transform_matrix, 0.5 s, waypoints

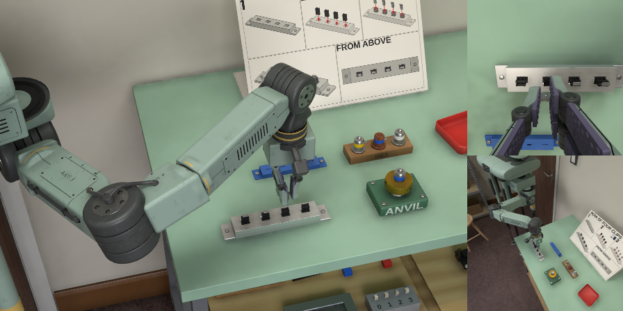R 637 -255 83, 1 1 -100, -97 26 -1, 10. Base. Camera 86 -1140 1121, 33 66 -67, 88 -47 -3
matrix: -0.260 -0.965 0.010 0.637 -0.965 0.261 0.009 -0.255 -0.011 -0.007 -1.000 0.083; gripper: 0.010
base: 0.000 0.000 0.000

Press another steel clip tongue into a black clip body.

matrix: -0.260 -0.966 0.006 0.630 -0.966 0.260 0.005 -0.263 -0.007 -0.004 -1.000 0.071; gripper: 0.006
